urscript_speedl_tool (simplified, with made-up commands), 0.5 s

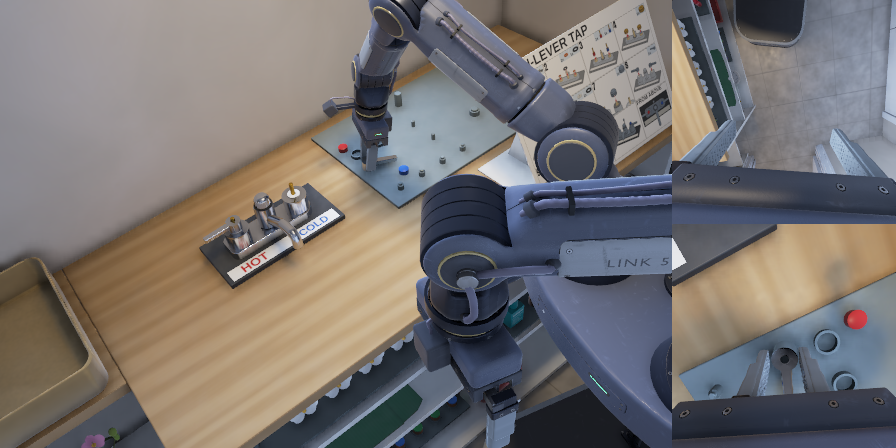R -62 941 1115, -14 99 -4, -27 0 96, 33. L 47 592 340, 0 100 0, 35 0 -94, 110. Base. Camera 974, -10 71 70, 99 14 0

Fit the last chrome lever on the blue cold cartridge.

right: speedl(in_tool([0.002, 0.000, -0.032, 0.00, -0.01, 0.00]), a=5)
right: rq_move(210)
left: speedl(in_tool([0.000, 0.000, 0.000, 0.00, 0.00, 0.00]), a=5)
left: rq_move(0)
set_base([0.000, 0.000, 0.000])
